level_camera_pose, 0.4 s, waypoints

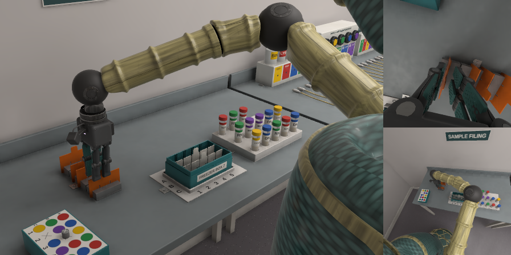R -233 588 927, 0 100 0, -68 0 73, 20. Base. Camera 669, 1 44 90, 100 -3 0
R442647482500600500432500573020 B500500500

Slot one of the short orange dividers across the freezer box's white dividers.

R442647482500600501432499573000
